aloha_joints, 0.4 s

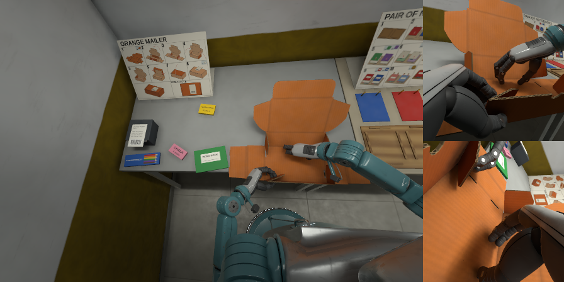R joints 35 18 -55 110 31 -68 -17, 420 23 837, 26 -2 -97, 26 96 5, 44, tips 11 19 123, 20 76 125, 4 80 125. L joints -30 13 6 131 69 -49 -1, 302 129 856, 5 -82 -58, -99 3 -12, 14, tips 16 -35 123, 21 -65 124, 4 -62 124. Torso joints 305. Base. Camera 149 251 1648, 37 16 -91, 5 -99 -15
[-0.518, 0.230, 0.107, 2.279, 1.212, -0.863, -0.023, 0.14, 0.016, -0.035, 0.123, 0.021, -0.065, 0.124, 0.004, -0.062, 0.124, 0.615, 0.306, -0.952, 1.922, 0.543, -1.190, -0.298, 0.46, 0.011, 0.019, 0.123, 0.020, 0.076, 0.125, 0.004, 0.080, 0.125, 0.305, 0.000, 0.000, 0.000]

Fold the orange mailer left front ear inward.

[-0.491, 0.248, 0.128, 2.286, 1.185, -0.902, 0.062, 0.01, 0.016, -0.042, 0.120, 0.021, -0.061, 0.123, 0.004, -0.058, 0.123, 0.601, 0.313, -0.955, 1.898, 0.549, -1.165, -0.309, 0.51, 0.015, 0.016, 0.124, 0.021, 0.078, 0.125, 0.004, 0.079, 0.125, 0.304, 0.000, 0.000, 0.000]
